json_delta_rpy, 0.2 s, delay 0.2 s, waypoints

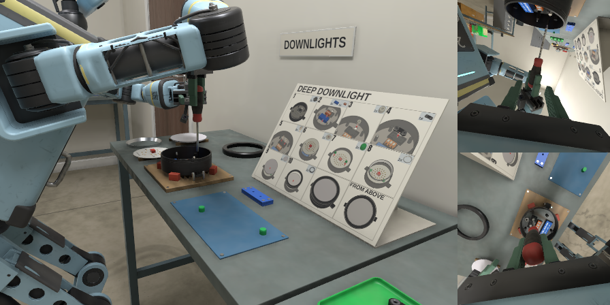R 426 -70 218, -1 1 -100, -73 -68 0, 29. L 445 41 205, -22 -97 0, 97 -22 0, 46. Base. Camera 142 -955 335, 38 88 -28, 92 -39 1

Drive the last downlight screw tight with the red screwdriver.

{"right": {"position": {"x": -1.7, "y": -0.7, "z": 0.3}, "rotation": {"roll": -0.2, "pitch": -0.4, "yaw": 52.6}, "grip": 0.00}, "left": {"position": {"x": 0.4, "y": -1.1, "z": 0.3}, "rotation": {"roll": 0.5, "pitch": 0.1, "yaw": 0.0}}, "base": {"forward": -0.1, "left": -0.2, "turn_left": 0.0}}
